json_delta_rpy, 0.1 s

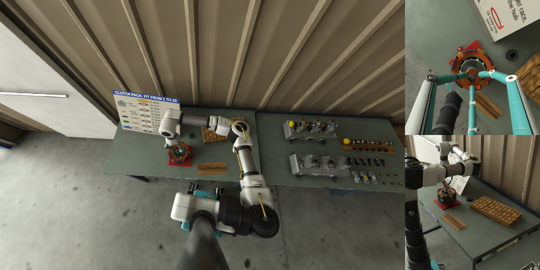R 341 248 177, 0 0 -100, 50 -86 0, 33, tips 0 -21 199, 21 12 200, -21 12 200. Base. Camera 39 11 1117, 42 8 -91, 20 -98 0

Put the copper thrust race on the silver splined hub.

{"arm": {"position": {"x": -0.2, "y": 0.5, "z": -1.6}, "grip": 0.10}}
